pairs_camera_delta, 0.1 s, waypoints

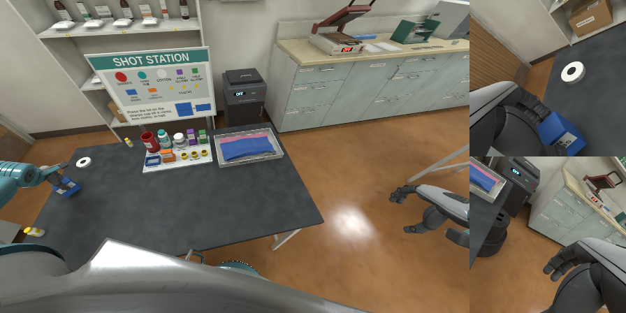R 435 146 405, 0 63 78, 23 -76 61, 62, tips 15 8 124, 21 86 125, 4 85 125. L -679 112 623, 0 63 78, 80 47 -38, 30, tips 15 -24 124, 21 -69 125, 4 -69 125. Base. Camera 610, 0 -63 -78

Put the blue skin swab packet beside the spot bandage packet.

R: position x=+0 y=-1 z=+0 rotation rx=+0.3 ry=-0.3 rz=-0.2 grip=+1 thumb thumb_x=+0 thumb_y=+0 thumb_z=+0 index index_x=+0 index_y=+0 index_z=+0 middle middle_x=+0 middle_y=+0 middle_z=+0 | L: position x=+0 y=-19 z=-23 grip=-14 thumb thumb_x=+1 thumb_y=-10 thumb_z=-2 index index_x=+0 index_y=+5 index_z=-1 middle middle_x=+0 middle_y=+3 middle_z=-1 | base forward=+0 left=+0 turn_left=+0.0
